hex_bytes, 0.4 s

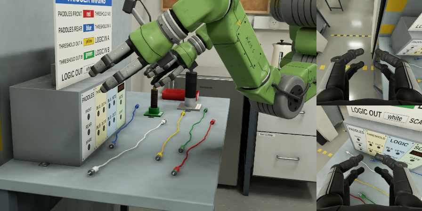R -10 197 1171, -78 60 -18, -23 0 97, 25, tips 18 -21 147, 18 21 147, -18 21 147, -18 -21 147. L -100 128 754, -77 61 17, 21 0 98, 25, tips 18 21 146, 18 -20 146, -18 -20 146, -18 20 146. Base. Camera 1300, 1 23 97, 100 -3 0

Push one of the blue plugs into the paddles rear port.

7B88178878F87FE742B3380078F7FF8008707FF80086F7FF8007907FF80080C7EB800800800CC1800800800800800800800800800800800800800800800
